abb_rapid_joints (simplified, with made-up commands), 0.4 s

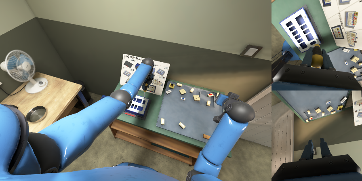R joints 17 6 133 0 -87 0, 542 -359 410, 75 -23 -62, 29 96 0, 26. L joints -14 49 40 0 -90 -121, 678 64 222, 0 0 -100, 71 -71 0, 30. Torso joints 827. Base. Camera 102 15 945, 58 13 -80, 21 -98 0
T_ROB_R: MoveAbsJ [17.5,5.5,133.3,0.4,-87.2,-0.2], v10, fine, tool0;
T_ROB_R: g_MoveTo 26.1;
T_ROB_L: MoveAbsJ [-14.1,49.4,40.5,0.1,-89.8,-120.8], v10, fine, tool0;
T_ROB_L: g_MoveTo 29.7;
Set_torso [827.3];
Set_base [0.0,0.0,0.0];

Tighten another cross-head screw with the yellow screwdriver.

T_ROB_R: MoveAbsJ [17.5,5.4,133.4,0.5,-87.1,-0.2], v10, fine, tool0;
T_ROB_L: MoveAbsJ [-14.2,50.2,39.0,-0.1,-89.1,-67.7], v20, fine, tool0;
T_ROB_L: g_MoveTo 0.3;
Set_base [-0.2,-0.1,0.0];
